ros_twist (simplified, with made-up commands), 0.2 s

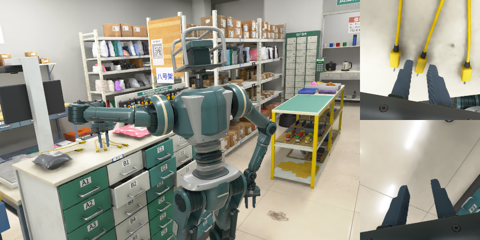R 93 -379 584, -1 -1 -100, 44 90 -1, 34. L 377 382 1075, -27 4 -96, -15 -99 0, 23. Base. Camera -988 679 1515, 85 -47 -24, -50 -86 -6

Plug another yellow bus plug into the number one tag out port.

right_twist: {linear: {x: 0.000, y: 0.000, z: 0.000}, angular: {x: 0.00, y: 0.00, z: 0.00}}
right_gripper: {position: 0.034}
left_twist: {linear: {x: -0.003, y: -0.001, z: -0.041}, angular: {x: -0.03, y: -0.03, z: -0.02}}
left_gripper: {position: 0.023}
cmd_vel: {linear: {x: 0.000, y: 0.000}, angular: {z: 0.00}}
